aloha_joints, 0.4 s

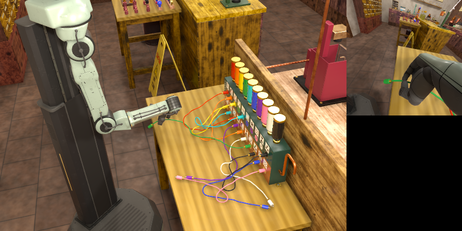R joints -57 -1 97 42 -95 -54, 131 363 48, -30 -19 -93, -54 84 0, 0, tips 21 44 128, 25 61 131, 9 55 75, -14 52 67. Torso joints 733. Base. Camera 1251 -811 1331, -52 60 -61, 78 62 -6
[-0.999, -0.020, 1.689, 0.730, -1.651, -0.949, 0.00, 0.021, 0.044, 0.128, 0.025, 0.061, 0.131, 0.009, 0.055, 0.075, -0.014, 0.052, 0.067, 0.733, 0.000, 0.000, 0.000]

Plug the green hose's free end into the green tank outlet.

[-1.024, -0.063, 1.719, 0.711, -1.444, -0.705, 0.00, 0.025, 0.066, 0.116, 0.030, 0.041, 0.116, 0.009, 0.054, 0.076, -0.014, 0.052, 0.067, 0.733, 0.000, 0.000, 0.000]
